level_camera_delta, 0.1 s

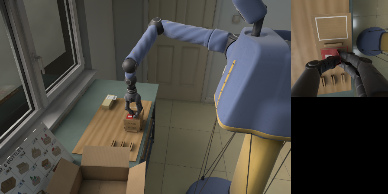R -68 924 1299, 7 100 -1, 95 -7 -30, 0, tips 0 -8 175, 15 7 177, -15 5 177. Base. Camera 1060, 0 52 86, 100 -1 0

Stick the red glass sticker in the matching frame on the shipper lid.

R500502500499500494500t500504499i500493497m500489494 B500500500
